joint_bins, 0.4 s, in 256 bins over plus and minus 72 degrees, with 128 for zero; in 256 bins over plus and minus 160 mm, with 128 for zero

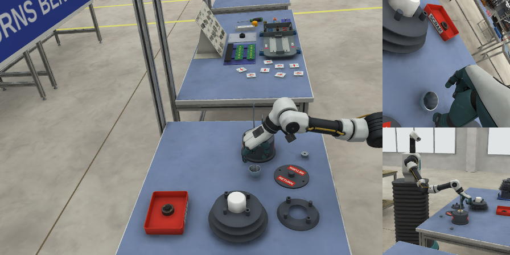R joints 32 31 76 24 -70 -10, 575 -488 84, 0 -17 -99, 100 -1 0, 37, tips 15 11 124, 15 82 125, 6 44 74, -10 40 66, -22 39 60. Torso joints 348. Base. Camera 885 477 923, -8 -83 -56, -98 17 -12

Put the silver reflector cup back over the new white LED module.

127 127 125 127 132 127 98 128 128 128 128 128 128 128 128 128 128 128 128 128 128 128 128 128 128 128
